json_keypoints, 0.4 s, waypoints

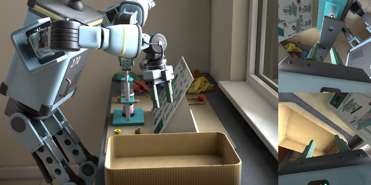R 551 -351 214, 16 -9 -98, 48 88 0, 67. L 332 -7 277, -9 40 -91, -97 -24 -1, 39. Base. Camera 784 -1714 654, -22 93 -28, 98 22 -3
{"right": {"points": [531.3, -340.2, 331.5, 529.6, -389.0, 213.5, 571.7, -312.6, 213.6]}, "left": {"points": [343.4, -55.5, 386.4, 303.3, -14.4, 276.9, 361.1, -0.1, 277.2]}, "base": [0.0, 0.0, 0.000]}

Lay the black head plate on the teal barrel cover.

{"right": {"points": [531.4, -338.9, 331.8, 529.8, -387.8, 213.8, 571.8, -311.4, 213.8]}, "left": {"points": [344.2, -57.0, 384.5, 308.1, -15.4, 275.0, 357.2, -3.0, 275.2]}, "base": [0.2, 0.3, -0.001]}
